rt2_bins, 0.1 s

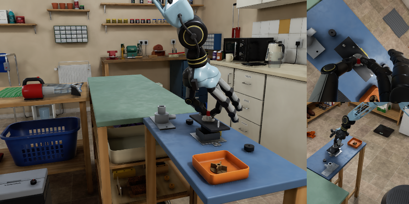R 816 180 961, 36 12 -93, 54 -84 10, 7, tips 0 -14 174, 30 95 176, 0 16 177, -30 94 176. Camera 283 -452 1204, 44 86 -25, 89 -46 -2

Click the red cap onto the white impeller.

0 128 128 131 128 128 128 255 128 128 128 128 128 128 128 128 128 128 128 128
